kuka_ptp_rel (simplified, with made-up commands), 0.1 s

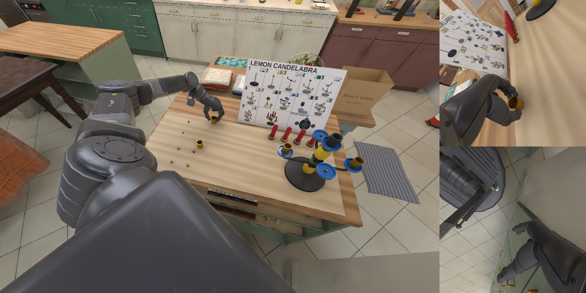R joints -32 12 1 118 1 -108 0, 38 -295 735, -86 -17 -48, 50 -10 -86, 96, tips 15 -12 123, 24 105 124, 6 106 125, -10 40 66, -21 39 60. L joints 50 68 -66 61 121 -54 -72, 465 501 870, 1 0 -100, -70 71 0, 27, tips 15 -23 124, 24 -65 126, 6 -65 125, -10 -40 66, -21 -39 60. Torso joints 369. Base. Head 44 53. Camera 44 53 1452, 43 41 -80, 69 -72 0

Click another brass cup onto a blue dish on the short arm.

L: GRIP(25.0)
L: SET_index({index_x 0.1, index_y -2.1, index_z 0.4})
L: SET_middle({middle_x 0.0, middle_y 1.3, middle_z 0.0})
